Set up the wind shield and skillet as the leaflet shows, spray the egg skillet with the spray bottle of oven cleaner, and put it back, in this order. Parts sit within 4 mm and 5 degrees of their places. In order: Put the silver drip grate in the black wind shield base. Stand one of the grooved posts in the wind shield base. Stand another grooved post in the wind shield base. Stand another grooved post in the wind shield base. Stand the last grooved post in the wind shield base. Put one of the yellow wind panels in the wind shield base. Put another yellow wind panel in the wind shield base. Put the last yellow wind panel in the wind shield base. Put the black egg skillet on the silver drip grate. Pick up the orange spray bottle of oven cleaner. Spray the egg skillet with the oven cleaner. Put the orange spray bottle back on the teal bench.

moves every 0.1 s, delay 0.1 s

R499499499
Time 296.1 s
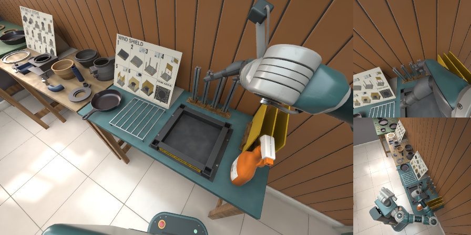C552 R532563341448563558581514558096t515488623i521606624m504606625r487607622l472604602e610556273

R498498499
R498493499e502494498
R498486499e501486498
R499479499e502479497
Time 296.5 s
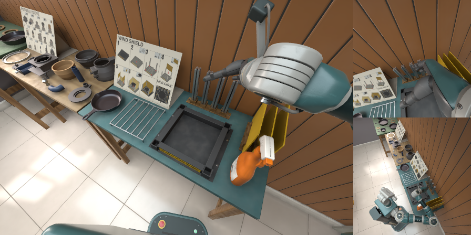C552 R532563341447563558580515558096t515488623i521606624m504606625r487607622l472604602e610556273

R499475499e501476498
R499472499e501477499
R498474499e500479500
R498477499e500479499
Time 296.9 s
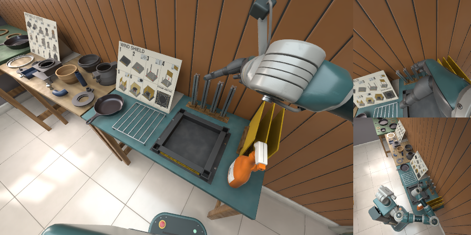C552 R532562341447563558580515558096t515488623i521606624m504606625r487607622l472604602e609556273

R498479499e501479498
R499477499e501477497
R499476499e501478498
R499476499e501478498
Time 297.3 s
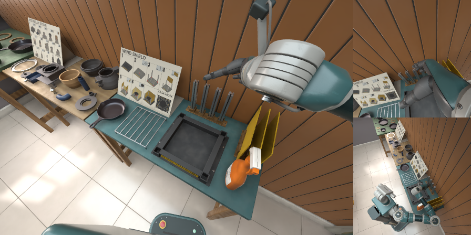C552 R532562341447563558580515558096t515488623i521606624m504606625r487607622l472604602e609557273

R498478499e501478498
R498478499e501477498
R498479499e501479498
R499481499e502481497
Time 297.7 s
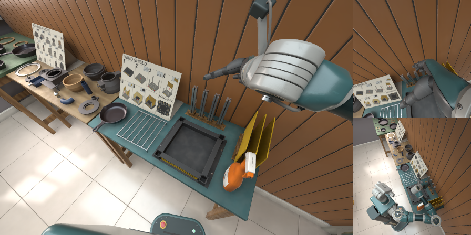C552 R532562341448563558581515558096t515488623i521606624m504606625r487607622l472604602e609557273

R498487499e502485497
R498494498
hold
R499499499
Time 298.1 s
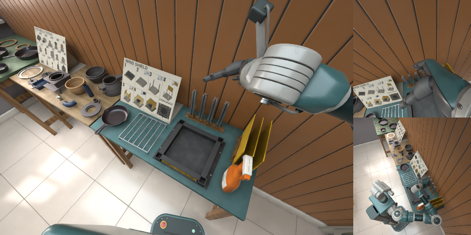C552 R532563341448563558580515558096t515488623i521606624m504606625r487607622l472604602e610556273

hold
hold
hold
B500506495
B499517484
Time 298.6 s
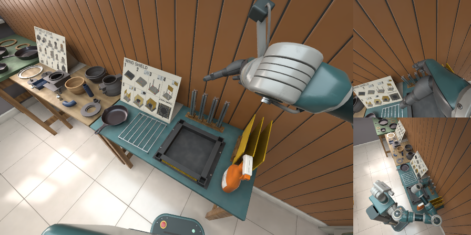C552 R532563341447563558580515558096t515488623i521606624m504606625r487607622l472604602e609556273

B498531471
B498544460
B498554452
B498561446
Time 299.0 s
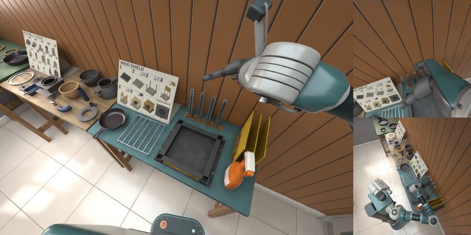C552 R531563341447563558580515558096t515488623i521606624m504606625r487607622l472604602e605556272

B498564442
B498564441
B498561443
B499556448
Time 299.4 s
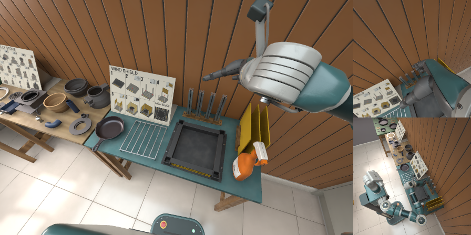C552 R532563341448563558581514558096t515488623i521606624m504606625r487607622l472604602e610556273

B499548456
B499538466
B498525477
B499511489
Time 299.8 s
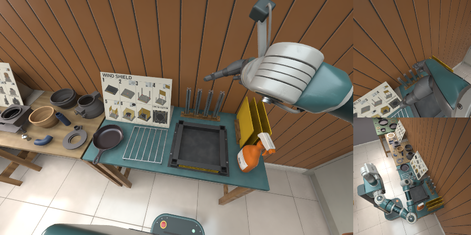C552 R533563341448563558581514557096t515488623i521606624m504606625r487607622l472604602e611556272

hold
hold
hold
hold
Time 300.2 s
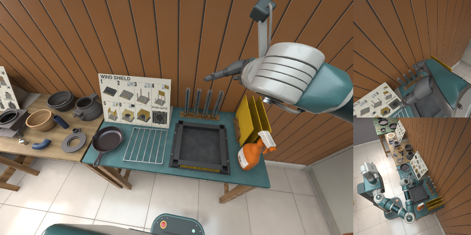C552 R533563341447563558580515557096t515488623i521606624m504606625r487607622l472604602e610556272

hold
hold
hold
hold
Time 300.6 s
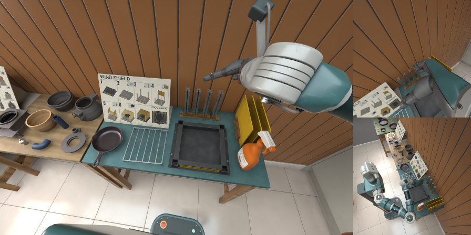C552 R532563341448563558580514558096t515488623i521606624m504606625r487607622l472604602e610556273

hold
Ri501500500r500495501
Rm501500500r500472499l501485506
Ri502500500m502500500r501440477l505454502
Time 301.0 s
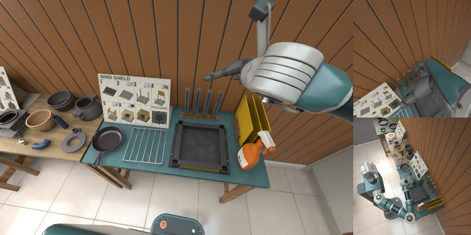C552 R532563341447563558580515558096t515488623i522605624m504606625r487603622l472604602e610556273

R498499499r502442452l507437477
Rr505467448l506454454
Rr502493468l504483460
Rr500500489l501500478
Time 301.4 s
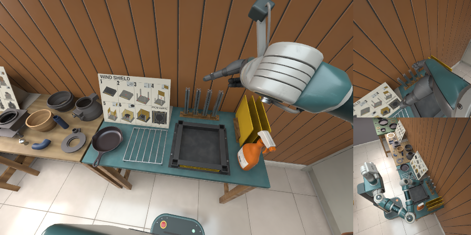C552 R532563341447563558581515557096t515488623i523606624m506606625r490540572l478538572e610556273

Rr500500497
R498500499
R496501499499499501500
R492505498497498502500
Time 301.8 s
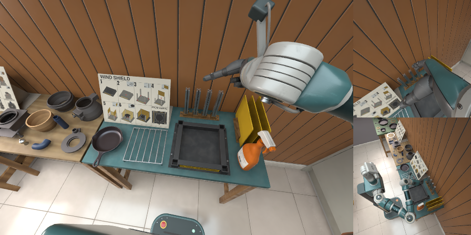C552 R532563341447563558580515558096t515488623i523606624m506606625r490540566l479539560e609556273

R487508497495497504500
R482512496493495507500e499504501
R477515495491493509500e499504501
R473518493489492511500e498506502
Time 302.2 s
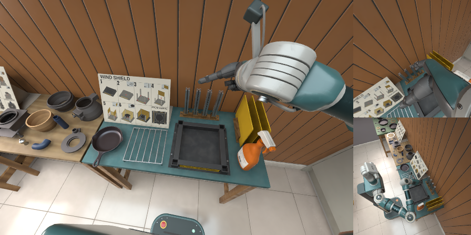C552 R528566340441563551577523560096t515488623i523606624m506606625r490540566l479539560e609557274

R468519491486492514500e497508504
R463519488484491517500e495508505
R459517485482491519500e495511506
R456515481479491522500e491513508
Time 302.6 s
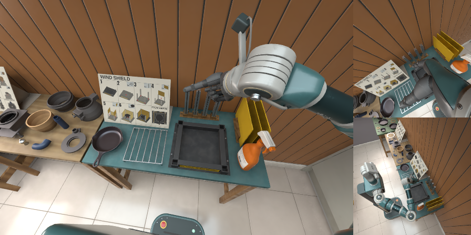C552 R512575336422555528559553561096t515488623i523606624m506606625r490540566l479539560e606561278

R454510479477492524500e492514508
R453505479475493527500e490515508
R453499479472495529500e490515508
R454492482470497531500e489516508
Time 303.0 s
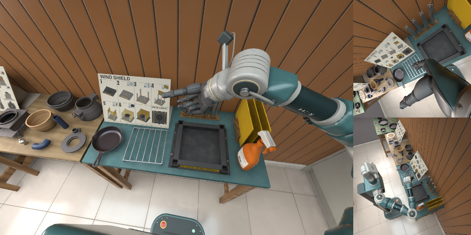C552 R492577327404528504527587541096t515488623i523606624m506606625r490540566l479539560e601567282

R456486486468499532500e488517508
R460480493466502533500e485520508
R465477501463505533500e485522507
R471476511461507533500e484523506
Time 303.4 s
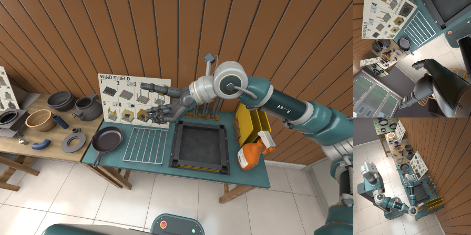C552 R475569322402482503482598495096t515488623i523606624m506606625r490540566l479539560e595574286

R476479522459510531500e483523506
R481485532457513530500e482524505
R486494540455515528500e482526503
R491505546453516525500e481525502
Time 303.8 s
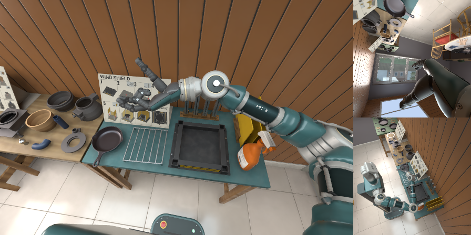C552 R467560335421453538439562451096t515488623i523606624m506606625r490540566l479539560e588583288

R491510544453516524500e479525502
R487509534452515524500e475525503
R483512523452514523500
R480520515451512519500e471525501
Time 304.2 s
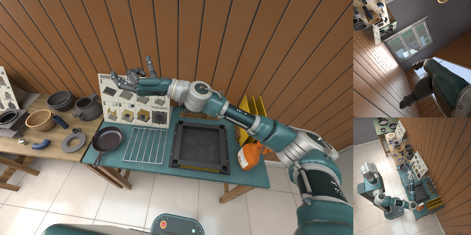C552 R464565353449472581416498446096t515488623i523606624m506606625r490540566l479539560e578593290

R478530507451510515500
R476538498451507511500e471522499
R475543487452505508500e472521498
R474544477454502504500e473519497
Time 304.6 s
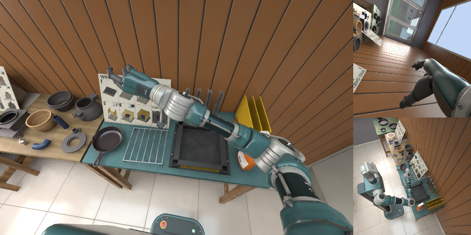C552 R456581356461526589416451477096t515488623i523606624m506606625r490540566l479539560e566602290

R474542469458499501500e474517496
R483547477467501493500e476515495
R497557496478503483500e479514494
R508563508486503477500e481512494
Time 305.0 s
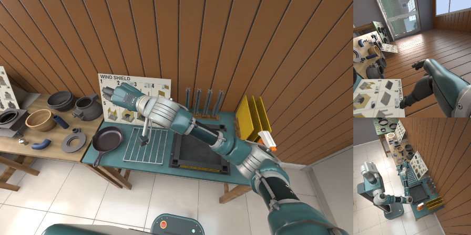C552 R448602346466570563413451508096t515488623i523606624m506606625r490540566l479539560e556609287

R511561506489501477500e483511493
R510553499490499480500e484510493
R509544494490497483500e486509494
R508537492491496485500e488507495
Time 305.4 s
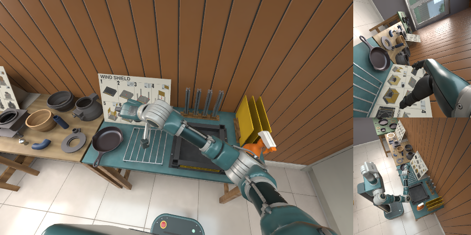C552 R453628347490586550403481514096t515488623i523606624m506606625r490540566l479539560e550614284

R507529492493496488500e490505496
R505522492494497491500e492504497
R504515494496498494500e494503498
R501508496497499497500e496501499
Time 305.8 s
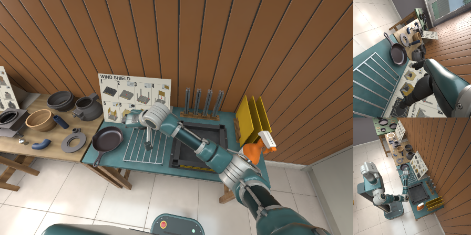C552 R457639344502591540400498510096t515488623i523606624m506606625r490540566l479539560e546616282

R500503498
hold
hold
R500513499t500505501i500492501m500495500
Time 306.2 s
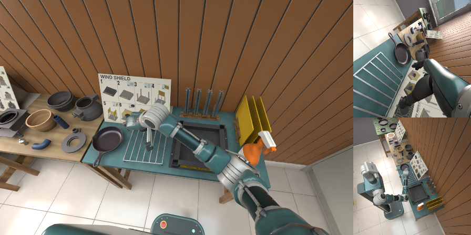C552 R457641343503592539400500509096t515488623i523606624m506606625r490540566l479539560e546616282

R499529499501499499500
R499543498t500504501m500495500
R499546498t500503501i501500500m501500500
R500540498t500509502i500497501m500497501r500500499l500500499
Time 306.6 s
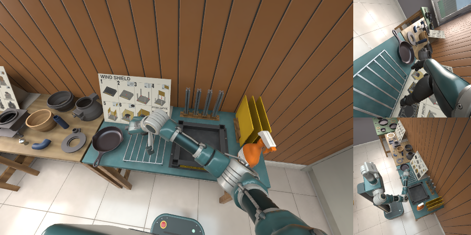C552 R457654343504592539400501508092t515493624i523598625m506601625r490540566l479539560e546620278

R499527499t500502500i501500500m500498500r500501500
R499517499t500505501i500497500m500497500
R499510499t500514502i500492501m500492500r500501498l500500498
R500505499t500498499i500501500m500499500r500499500l501500500
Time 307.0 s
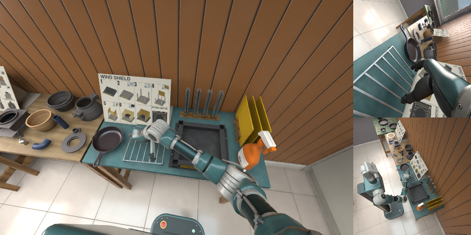C552 R457665343504592539400501508083t515499625i524595626m506598626r490541566l478539559e545621276

Rr500499501
Rl500500501
hold
Rt500499500
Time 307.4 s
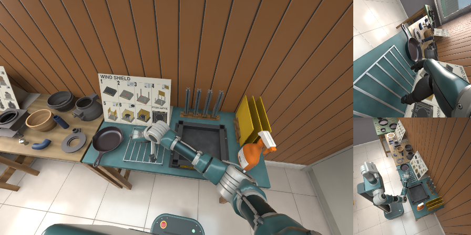C552 R457666343504592539400500508085t515497625i524597626m506597626r490540566l479539559e545621276

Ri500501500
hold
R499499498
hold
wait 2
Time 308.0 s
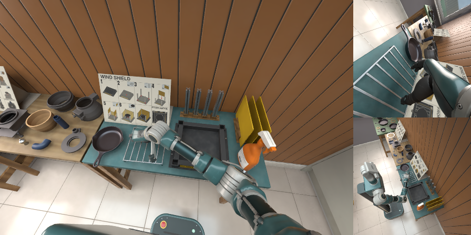C552 R457666343504592539400500508087t515496624i524598626m506598626r490540566l478539559e545621276

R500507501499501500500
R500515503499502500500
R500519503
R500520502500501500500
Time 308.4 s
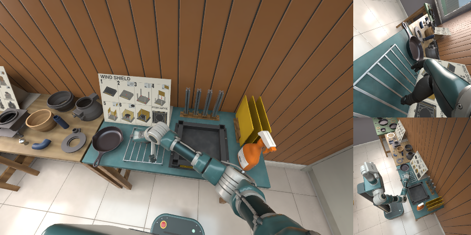C552 R458671344504592538400501510087t515496624i524598626m506598626r490540566l478539559e544622275

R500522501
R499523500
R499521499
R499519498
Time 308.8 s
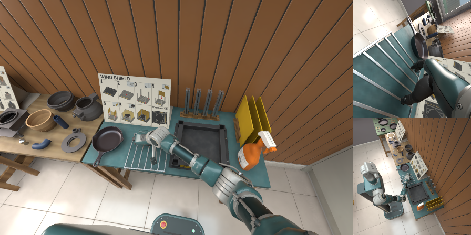C552 R457679345504592538401500510088t514495624i524598626m506598626r490540566l478539559e541623274

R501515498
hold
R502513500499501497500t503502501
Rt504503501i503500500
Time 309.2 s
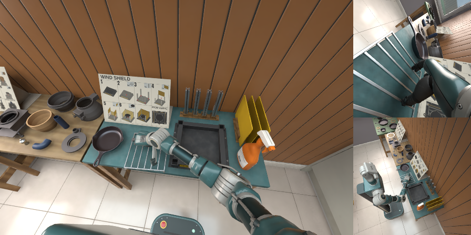C552 R456680345503592539401498511089t512494624i521598625m506598626r490540566l478539559e540623275

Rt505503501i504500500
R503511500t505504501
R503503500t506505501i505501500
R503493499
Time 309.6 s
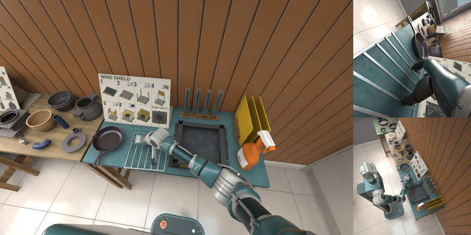C552 R457679345503592539401499511088t514495624i523598625m506598626r490540566l478539559e541623275

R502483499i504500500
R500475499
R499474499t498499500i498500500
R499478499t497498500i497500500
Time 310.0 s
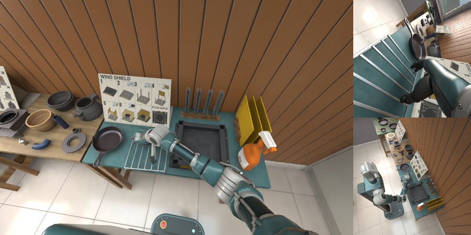C552 R457671344505592538401501511085t518498625i526598625m506598626r490540566l478539559e543622275

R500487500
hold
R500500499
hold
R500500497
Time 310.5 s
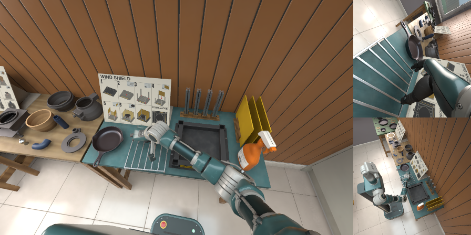C552 R458668344505592538401501511087t515496625i524598625m506598626r490540566l478539559e544621276

R503500488
R506500479500499500500
R508503476
R506507478
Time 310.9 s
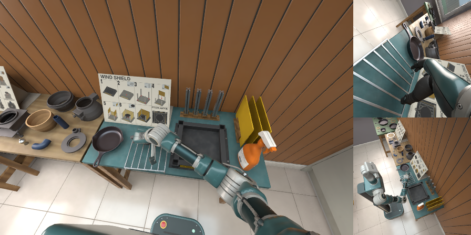C552 R459668339505592538401501510087t515496625i524598625m506598626r490540566l478539559e548624272

R503514487
R500520495
R500522499
R499521499
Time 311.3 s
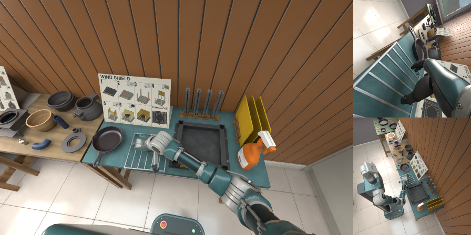C552 R461675335505592538401501510087t515496625i524598625m506598626r490540566l478539559e548626268

R499520499501500500500
R499518499
R500511499
hold
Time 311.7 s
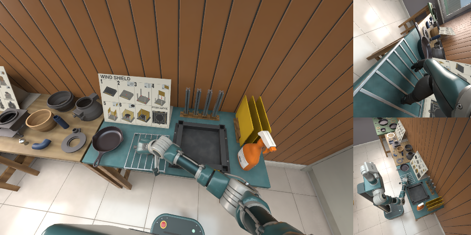C552 R461683335505592539401501510087t515496625i524598625m506598626r490540566l478539559e547627267

hold
Rt500501499i500496500m500498499
Rt500507499i500491500m500492499
Rt500510500i500488500m500488500
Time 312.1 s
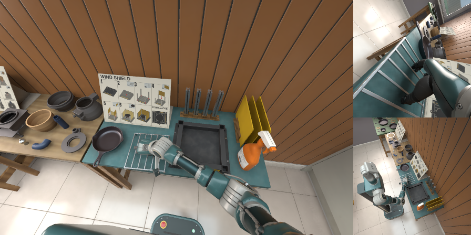C552 R461683335505592539401501510081t515499624i524594625m506595625r490540566l478539559e547627267

Rt500502500i500498500m500498500
Rt500509500i500496500m500496500r500501498l501500499
Rt500515500i499493500m500493499r500500497l501500497
Rt501519499i499490500m500490499r500500497
Rr500500497l501500497
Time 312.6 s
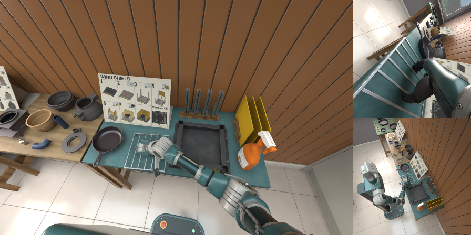C552 R461683335505592539401501510068t515505624i524588625m506589625r490540564l479539558e547627267

Rt501519499i500490500m500489499r500500497
Rr500500497l500500498
Rr500500497l500500498
R499497499i499491500r500500497l500500498
R499485499
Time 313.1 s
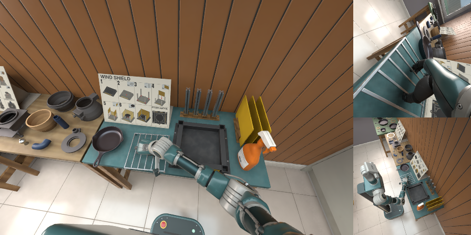C552 R461683335505592539401501510067t515505624i524587625m506588625r491540560l479539554e547627267

R500471500r500501498l500501498
R505456501
R515452501
R532466503t499519499r499501499l500501499
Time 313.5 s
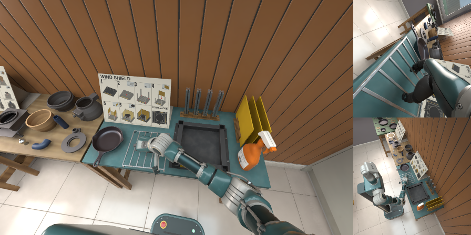C552 R463670335505592539401501510067t516505624i524587625m506588625r491541558l479540552e552625269

R548486505
R557498506499501500500
R556499506500501500500r500501499l500501499
R556499507500501500500
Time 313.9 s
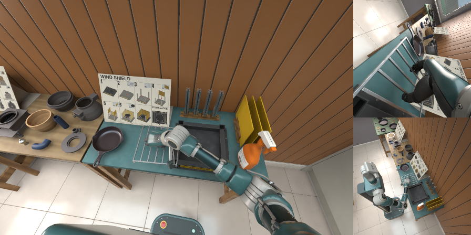C552 R482664337505592539401501511067t516505624i524587625m506588625r490541557l478541551e569621266

R555499506500501499500
R556498507500502499500
R555499506
R555499507500501500500
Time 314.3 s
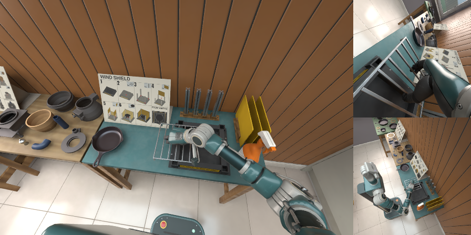C552 R506664340506592539401501513067t516505624i524586625m506588625r490542556l478542550e585614261

R554499506e528485487
R549500505t498519499r500501500
R541503504500501500500
R524505503
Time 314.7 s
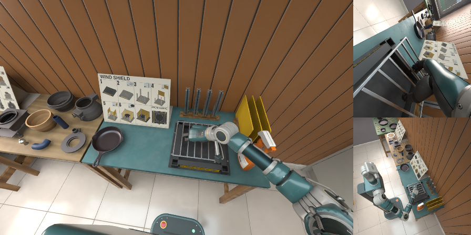C552 R528664343506592539401501513067t516505624i524586625m506588625r490542556l478542550e595608256

R508508500
R499509499500500499500
R498508499
hold
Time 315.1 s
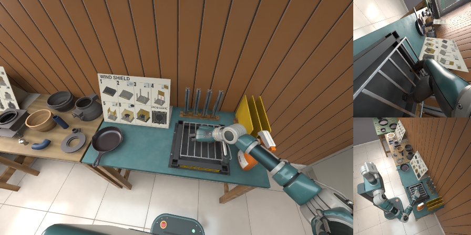C552 R533668343506592539401501514067t515505624i524586625m506588625r490543556l478542550e595609255

hold
R499498499
hold
R499499499
R498500499501501499500
